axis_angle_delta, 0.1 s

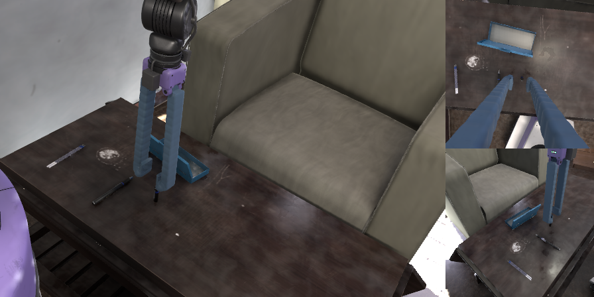R 556 399 96, -2 0 -100, 27 -96 0, 45. Camera 79 -287 856, 56 55 -62, 77 -61 15

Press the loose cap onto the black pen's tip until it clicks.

position: 0.3 -0.4 -0.3; rotation: 0.05 -0.99 0.14 0.8
